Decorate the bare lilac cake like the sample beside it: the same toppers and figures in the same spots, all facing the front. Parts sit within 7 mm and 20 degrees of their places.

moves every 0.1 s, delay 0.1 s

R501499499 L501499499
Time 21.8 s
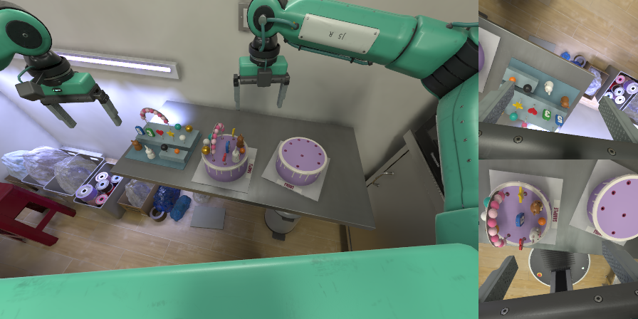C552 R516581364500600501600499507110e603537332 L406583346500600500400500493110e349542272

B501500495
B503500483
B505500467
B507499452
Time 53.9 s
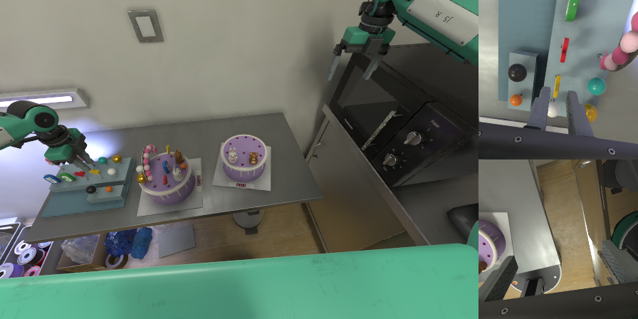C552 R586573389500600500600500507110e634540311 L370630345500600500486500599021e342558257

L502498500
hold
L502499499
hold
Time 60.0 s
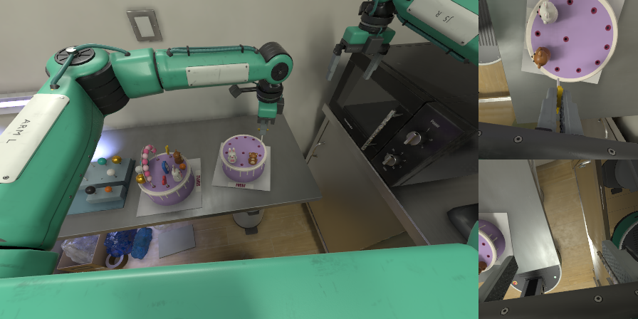C552 R586574389500600500600500507110e633540311 L522609359499600500511500599005e433548332

L498513499
hold
hold
hold
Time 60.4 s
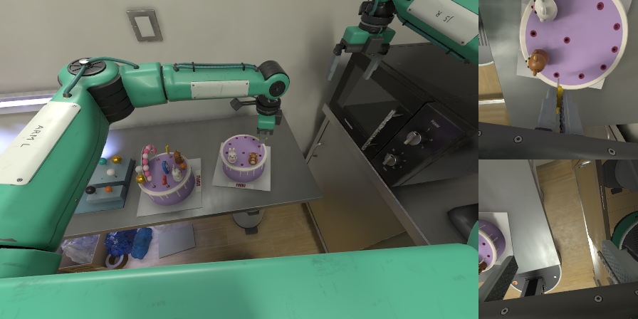C552 R586574389500600500600500507110e633540311 L522614359500600500511500599005e433550332

hold
hold
L498499498
hold
L498499498
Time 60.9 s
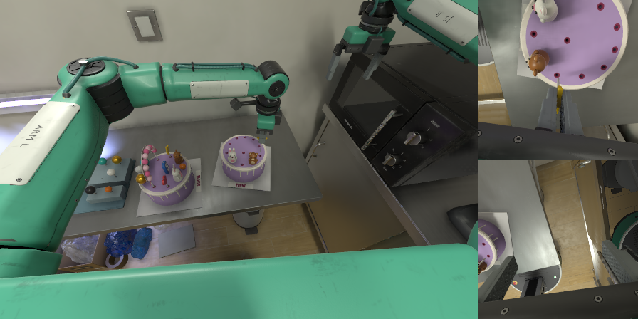C552 R586574389500600500600500507110e633540311 L522614359500600500511500599005e433550332

hold
hold
hold
L500505498
L500510498
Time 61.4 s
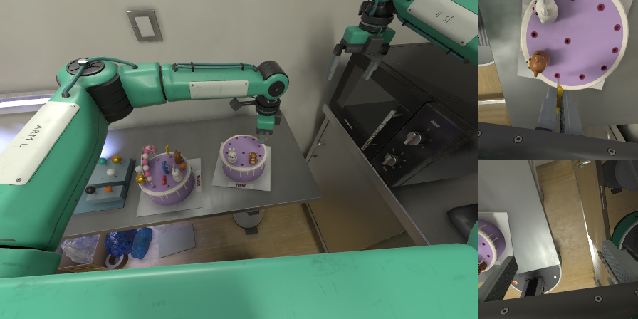C552 R586574389500600500600500507110e633540311 L522614359500600500511500599005e432550332

L500511498
L500510498
L499513498
L499515499
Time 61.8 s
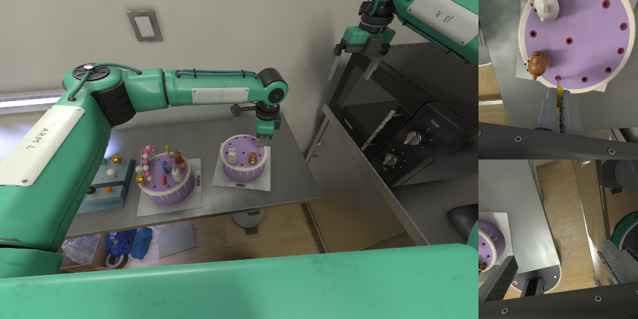C552 R586574389500600500600500507110e633540311 L522619359500600500511500599005e433553332

L499513499
L499510499
L499506499
hold
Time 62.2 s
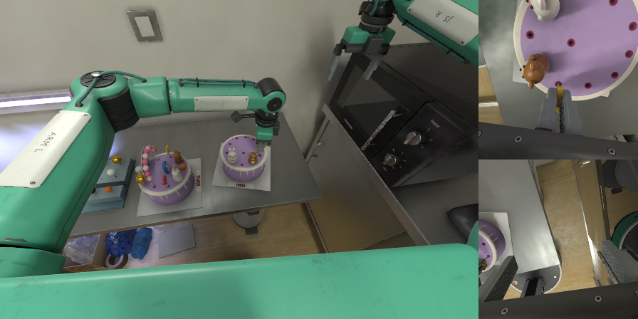C552 R586574389500600500600500507110e633540311 L522625359500600500511500599005e433557332

hold
hold
L499498499500500500512
hold
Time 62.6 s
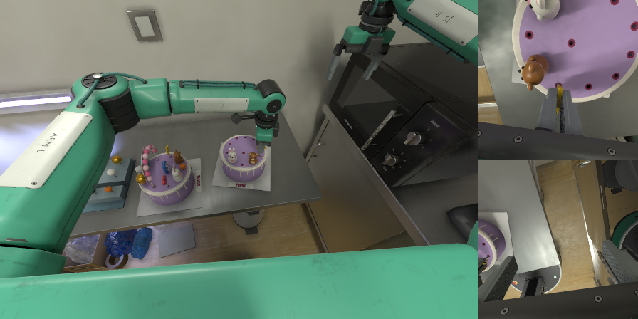C552 R586574389500600500600500507110e633540311 L522626359500600500511500599018e433557332

hold
hold
L499494499
Re498500502 L499485499e501491500
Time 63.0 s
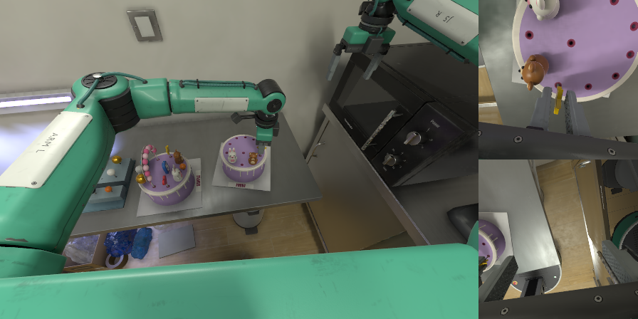C552 R586574389500600500600500507110e633540311 L522625359500600500511500599017e433557332

L497472499e499484500
L494458498e495479499
L484454498e484477497
L470460499e472480495
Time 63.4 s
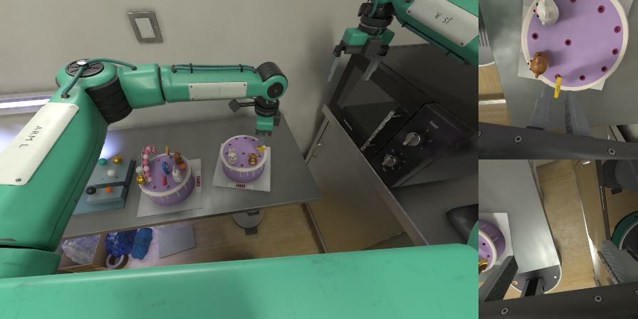C552 R586574389500600500600500507110e633540311 L519609359500600500511500599017e429547332

L459469500e463484493
L452481499e458492491
L448490499499499500500e456497489
L447495499499498500500
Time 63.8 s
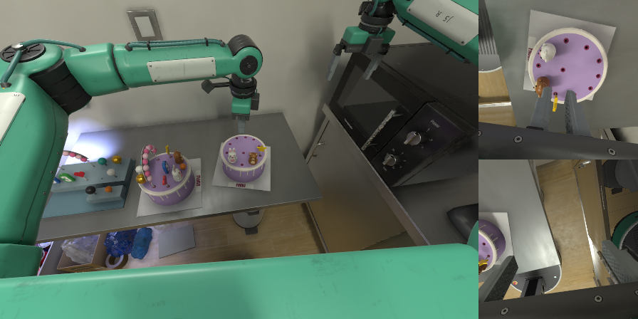C552 R586574389500600500600500507110e633540311 L502600359500600500511500599017e416542329

L446497500500497500500
L446499499500497500500
L447499499500497500500e459501480
L447499499500497500500e463499479
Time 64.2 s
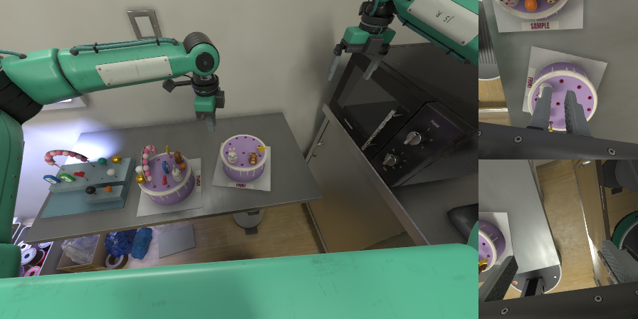C552 R586574389500600500600500507110e633540311 L478599359501600500506500600017e395543321

L446499499500497501500
L446499499500497501500
L447499500499496500500
L447499500499496500500
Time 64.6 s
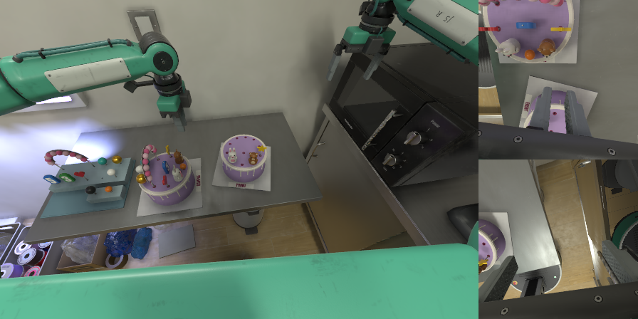C552 R586574389500600500600500507110e633540311 L455599360500600500502500600017e377544311

L447499499500496500528e472500473
L447498499500496500500
L447498499500496500500
L447499499500496501500
